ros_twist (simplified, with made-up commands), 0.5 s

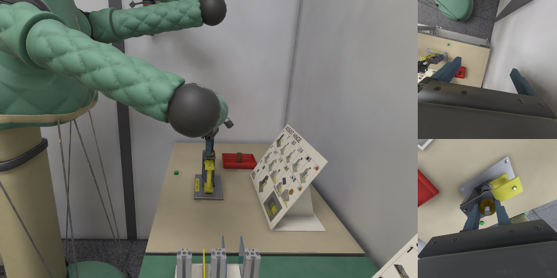R 625 81 170, 0 0 -100, -28 -96 0, 33. L 302 578 640, 0 0 -100, 0 100 0, 110. Base. Camera 586 -991 602, 3 94 -33, 100 -2 3

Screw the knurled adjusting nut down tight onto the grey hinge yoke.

right_twist: {linear: {x: 0.001, y: -0.002, z: 0.000}, angular: {x: 0.01, y: -0.01, z: -1.53}}
right_gripper: {position: 0.023}
left_twist: {linear: {x: -0.001, y: 0.000, z: 0.000}, angular: {x: 0.00, y: 0.00, z: 0.00}}
left_gripper: {position: 0.110}
cmd_vel: {linear: {x: 0.000, y: 0.000}, angular: {z: 0.000}}
